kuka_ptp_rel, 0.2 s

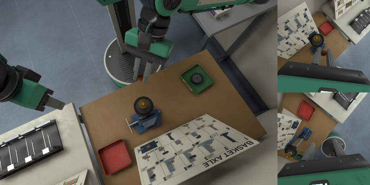R joints 135 49 -125 94 -62 90 76, 583 -336 453, -1 0 -100, -64 -77 1, 55. L joints 91 16 -72 101 -107 82 38, 592 -87 416, 39 -39 -84, -72 -70 -1, 17. Torso joints 625. Base. Camera 757 -125 812, -30 4 -95, 34 94 -7

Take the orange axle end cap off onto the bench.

R: PTP_REL {A1 -0.26, A2 0.02, A3 0.36, A4 -0.05, A5 -0.40, A6 0.37, A7 21.06}
L: PTP_REL {A1 -3.05, A2 2.27, A3 -1.76, A4 6.50, A5 -3.06, A6 -1.17, A7 3.37}
L: GRIP(8.0)
SET_torso({t1 0.8})
